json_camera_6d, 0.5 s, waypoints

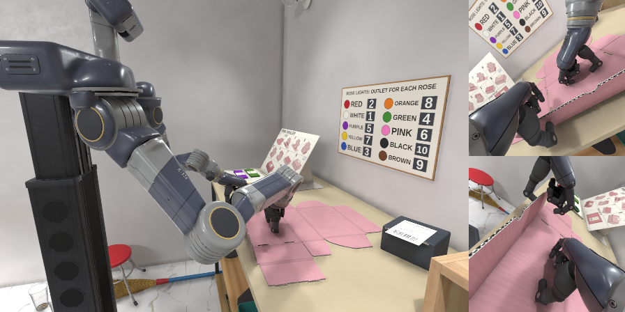R 125 247 813, 3 98 20, -12 -20 97, 31, tips 17 15 107, 16 78 108, 6 44 74, -10 40 66, -21 39 60. L 28 182 903, 24 94 24, -95 28 -13, 28, tips 15 -17 106, 16 -78 107, 6 -44 74, -10 -40 66, -21 -39 59. Base. Camera 414, -2 -98 -21
{"right": {"position": [0.125, 0.247, 0.813], "rotation": [-0.993, 0.051, -0.109, -0.117, -0.200, 0.973], "gripper": 0.031, "thumb": [0.017, 0.015, 0.107], "index": [0.016, 0.078, 0.108], "middle": [0.006, 0.044, 0.074], "ring": [-0.010, 0.040, 0.066], "little": [-0.021, 0.039, 0.060]}, "left": {"position": [0.028, 0.182, 0.903], "rotation": [0.194, 0.197, -0.961, -0.950, 0.282, -0.134], "gripper": 0.028, "thumb": [0.015, -0.017, 0.106], "index": [0.016, -0.078, 0.107], "middle": [0.006, -0.044, 0.074], "ring": [-0.010, -0.040, 0.066], "little": [-0.021, -0.039, 0.059]}, "base": [0.000, 0.000, 0.000]}

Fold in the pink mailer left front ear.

{"right": {"position": [0.129, 0.257, 0.782], "rotation": [-0.993, 0.047, -0.111, -0.118, -0.192, 0.974], "gripper": 0.030, "thumb": [0.016, 0.015, 0.107], "index": [0.016, 0.077, 0.107], "middle": [0.006, 0.044, 0.074], "ring": [-0.010, 0.040, 0.066], "little": [-0.021, 0.039, 0.060]}, "left": {"position": [-0.005, 0.191, 0.925], "rotation": [-0.046, 0.227, -0.973, -0.991, 0.109, 0.072], "gripper": 0.030, "thumb": [0.016, -0.016, 0.107], "index": [0.016, -0.078, 0.107], "middle": [0.006, -0.044, 0.073], "ring": [-0.010, -0.041, 0.066], "little": [-0.021, -0.039, 0.059]}, "base": [0.000, 0.000, 0.000]}
